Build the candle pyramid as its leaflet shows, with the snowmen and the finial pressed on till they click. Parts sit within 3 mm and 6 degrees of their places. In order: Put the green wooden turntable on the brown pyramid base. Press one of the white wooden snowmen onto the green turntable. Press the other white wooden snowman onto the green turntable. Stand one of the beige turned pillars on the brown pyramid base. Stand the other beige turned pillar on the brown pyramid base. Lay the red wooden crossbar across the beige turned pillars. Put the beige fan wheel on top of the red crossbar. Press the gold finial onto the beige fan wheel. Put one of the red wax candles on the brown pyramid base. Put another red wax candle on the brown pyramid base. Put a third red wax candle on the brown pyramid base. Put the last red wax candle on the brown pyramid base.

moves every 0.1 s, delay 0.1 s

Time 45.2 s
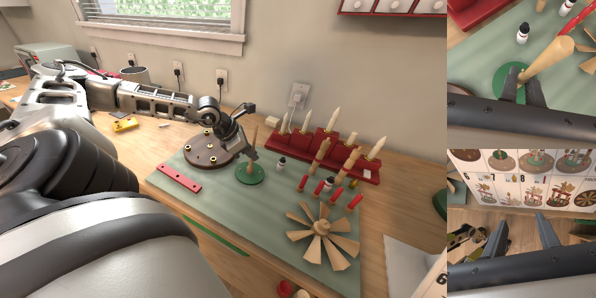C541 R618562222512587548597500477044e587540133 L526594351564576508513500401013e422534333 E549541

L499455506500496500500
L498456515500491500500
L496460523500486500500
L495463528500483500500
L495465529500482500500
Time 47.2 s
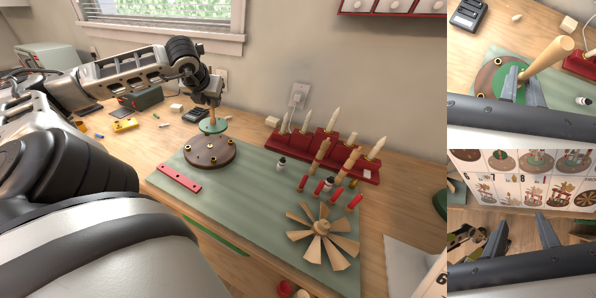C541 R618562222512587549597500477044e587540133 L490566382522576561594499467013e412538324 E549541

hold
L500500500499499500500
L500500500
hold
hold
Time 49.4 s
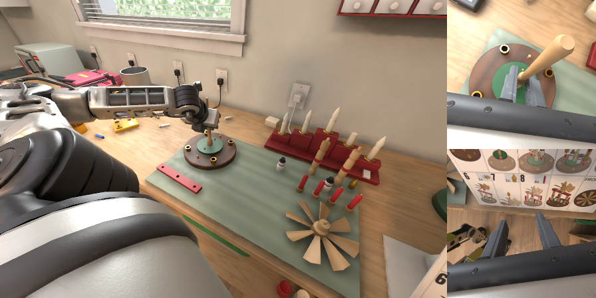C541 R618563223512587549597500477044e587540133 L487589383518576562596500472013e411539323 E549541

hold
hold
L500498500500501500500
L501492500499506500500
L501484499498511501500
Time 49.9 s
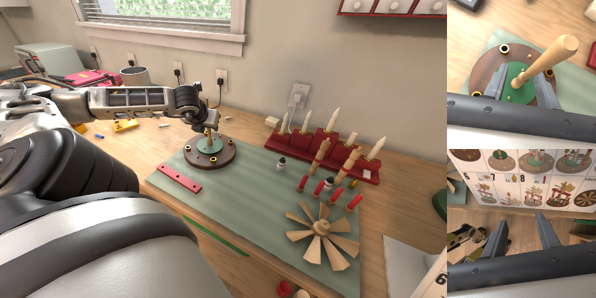C541 R618563222512587549597500477044e587540133 L487589383519577562596500471042e411539323 E549541

L502477499498515502500
L502474498498517502500e495507493
L502473498498519502500
L502473498498519502500
L502473498498519502500
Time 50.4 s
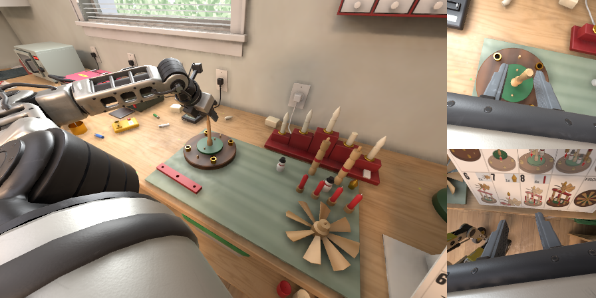C541 R618562223512587549597500477044e587540133 L488576382533580551583501444042e408542319 E549541

L502473498498519502500
L503474498498519502500
L504476497498519502500
L507478496498519502500
L509481495499519503503
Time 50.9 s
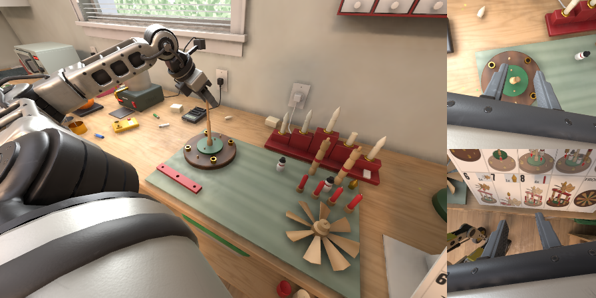C541 R618562223512587549597500477044e587540133 L490563381545582534559501419042e409540321 E549541

L512485495499519503500
L515488494499519503500
L519491493499519503500
L521494491500519503500
L524497491500518503500
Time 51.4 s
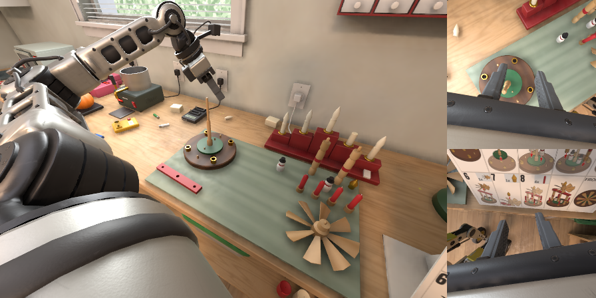C541 R618562222512587549597500477044e587540133 L498556377550586515527502404045e416535328 E549541

L525499490500518503500
L526501490500519503500
L526501490500519503500
L526501490500518503500
L526500491501518502500e524486512
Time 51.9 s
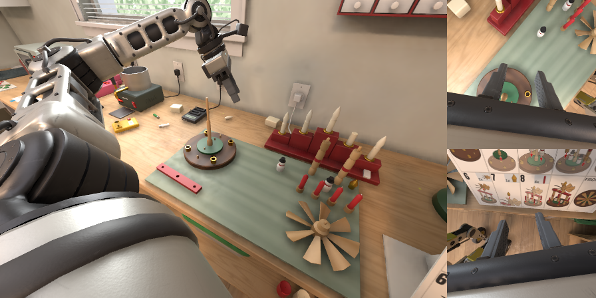C541 R618562222512587549597500477044e587540133 L511555372547588498492502400045e426528336 E549541

L526500491501519502500e525485511
L526500491501519503500
L525502490500519503500
L524503491500519503500
L522504492501518502500
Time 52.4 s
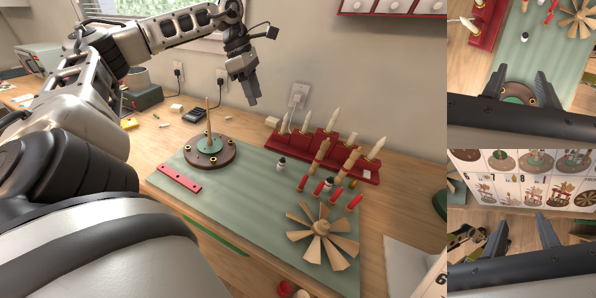C541 R618562223512587548597500477044e587540133 L526556367538591482455501411045e443521343 E549541

L521507492501518502500
L519511493502519502500
L517514494502519502500
L515517494502518502500
L514519495502518502500
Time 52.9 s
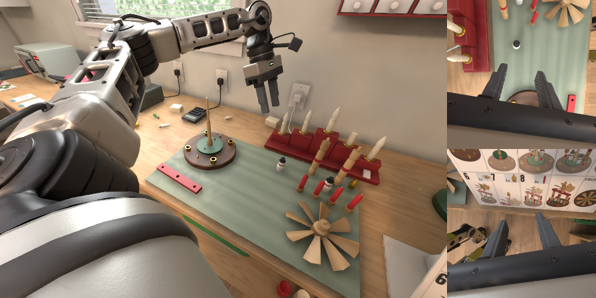C541 R618562222512587548597500477044e587540133 L535561364528593474430501429045e455520345 E549541

L513522496503519501500e523501502
L511524496503519501500
L510524496503519501500
L510525497503518501500
L511525497503518501500
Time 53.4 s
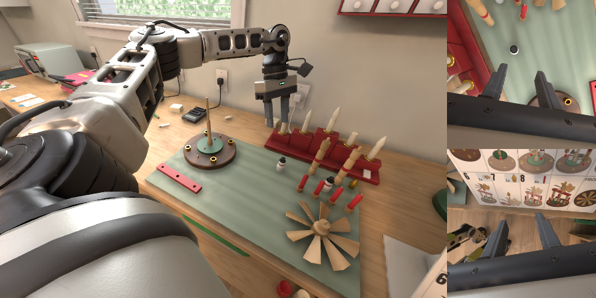C541 R618562222512587549597500477044e587540133 L542573361516594471410502457045e467521346 E549541

L511525497503519501500
L511525497503519501500
L510525497503518501500
L510525497503518501500
L511524497503518501500
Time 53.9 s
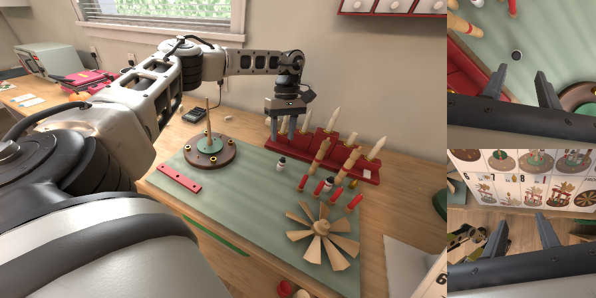C541 R618562223512587548597500477044e587540133 L547587360504596473400502490045e478526346 E549541

L510521498503516501500
L507517498503513501500
L504510499502508500500
hold
hold
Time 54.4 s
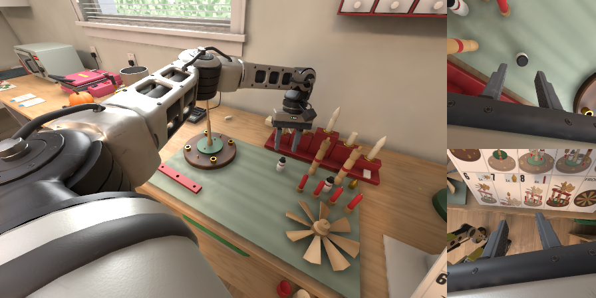C541 R618562223512587549597500477044e587540133 L551595359497597476401500514045e487531344 E549541

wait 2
L499511498
L499523495
L498531492
L499532492
L499527493
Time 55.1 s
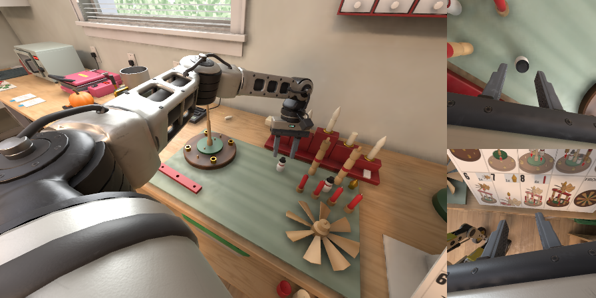C541 R618562222512587549597500477044e587540133 L551603357497597476401500514045e487534344 E549541

L500520495
L500511497e501500499
Le503498500
hold
L500500501500500500460
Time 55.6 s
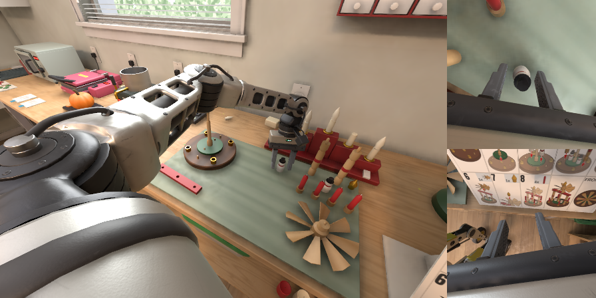C541 R618563223512587549597500477044e587540133 L551613354497597476401500513045e488538344 E549541

L500499501500500500460
L499499500500500500470
hold
L500500500
hold
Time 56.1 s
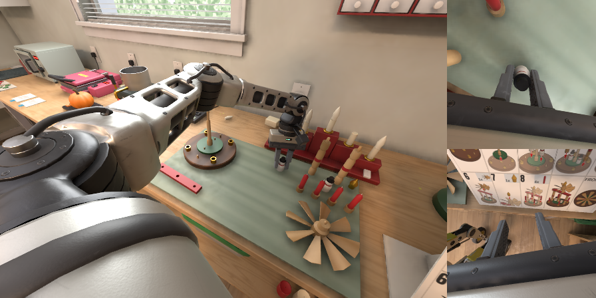C541 R618562223512587549597500477044e587540133 L551612355497597476401500513024e487537344 E549541

hold
L500487500
L498474502
L485472510
L470479519
L461485525
L458489527
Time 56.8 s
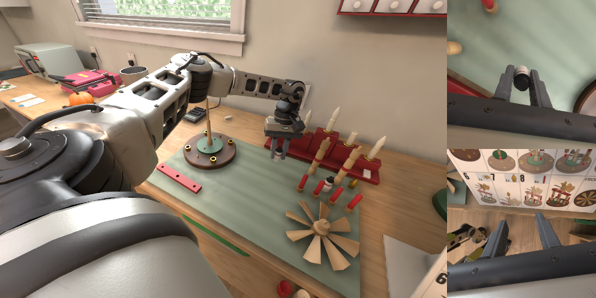C541 R618562223512587549597500477044e587540133 L544602359497597477401500513024e480532346 E549541

L457491527
L457491528
L457492528
L457492528
L457491527e479495499
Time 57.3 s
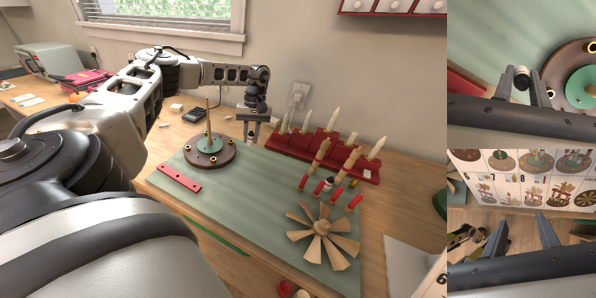C541 R618562222512587549597500477044e587540133 L522597373497597476401501513024e464531347 E549541

L457491527
L457491527
L460494526
L472505518
L485516509
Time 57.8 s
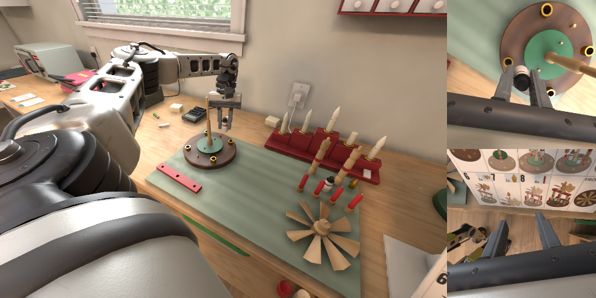C541 R618562222512587549597500477044e587540133 L499592387498597476401501513024e454530346 E549541

L495514504
hold
hold
hold
L493503493
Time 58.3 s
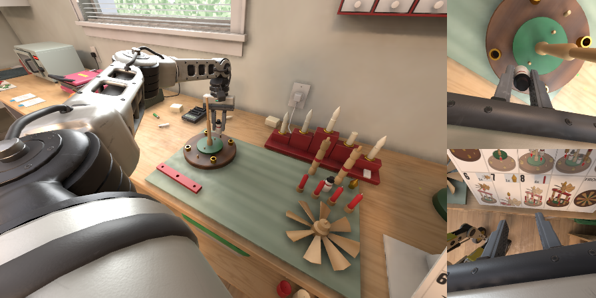C541 R618562223512587549597500477044e587540133 L495597390497597476401500514024e454531346 E549541

L486506488
L488508491
L495508497
L500510499
L501511500
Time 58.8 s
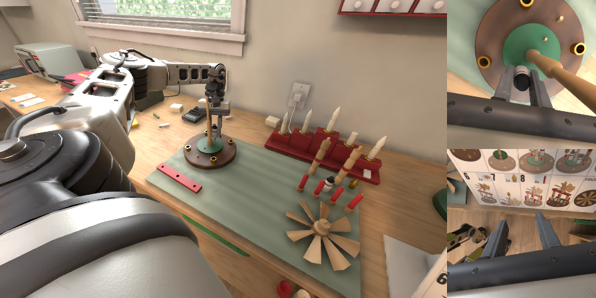C541 R618562222512587549597500477044e587540133 L491601386497597476401500513024e448532345 E549541

L500513500
L500513500
L500509500
L499506500
L499500499
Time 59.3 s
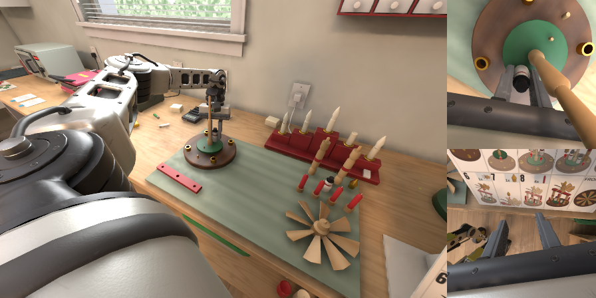C541 R618562223512587549597500477044e587540133 L491604387497597477401501513024e449534346 E549541

L499494499
L499493499
hold
hold
hold
L499502500
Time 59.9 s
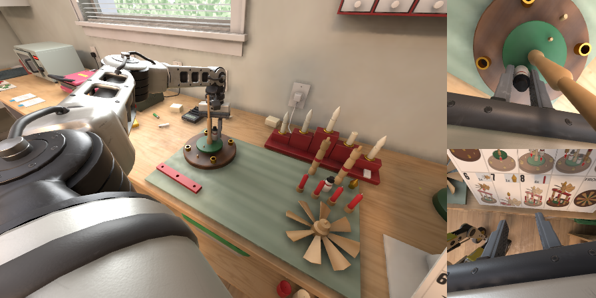C541 R618562222512587548597500477044e587540133 L491602386497597477401501513025e448533345 E549541

L500504500500500501519
L500504500
hold
hold
L500500502
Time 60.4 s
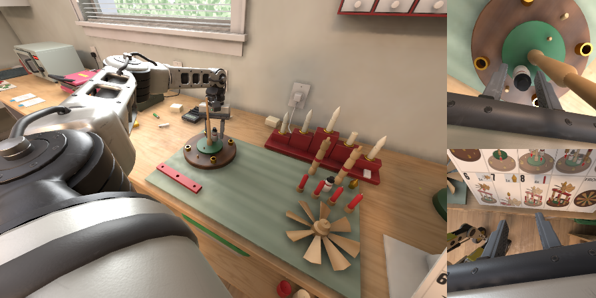C541 R618562223512587549597500477044e587540133 L491604387497597477401500513044e448534345 E549541

L502500515
L506500527499498500500
L516499524499492499500
L524498513499486499500
L527497501498483499500
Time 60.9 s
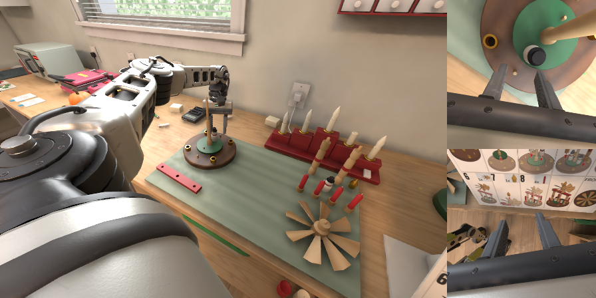C541 R618562222512587548597500477044e587540133 L495603395500597475400501506044e460536347 E549541

L527497492498482499500
L527497488498481498500e497494500
L527497487498481498500
L527497487498481499500
L527497488498481499500
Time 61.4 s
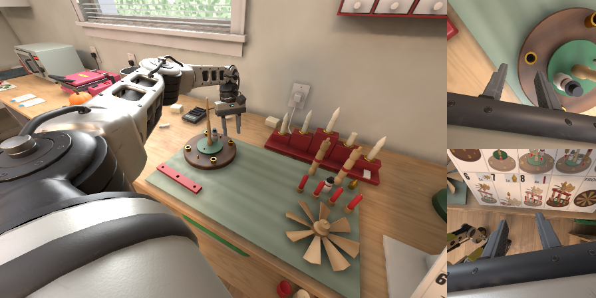C541 R618562223512587549597500477044e587540133 L510603391510596473404502472044e465535347 E549541

L527497488498481498500
L526497488498481498500
L526497488498481498500
L527497488498481498500
L527498487498481498500
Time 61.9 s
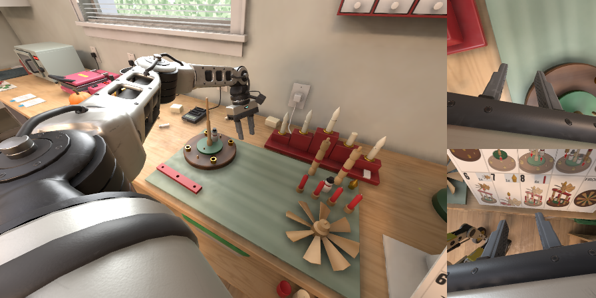C541 R618562222512587549597500477044e587540133 L524601384522594475420503440044e463534347 E549541

L527497488498481499500
L527497488498481499500
L527497488498481498500
L526497488498481498500
L525497488498481498500e503493499
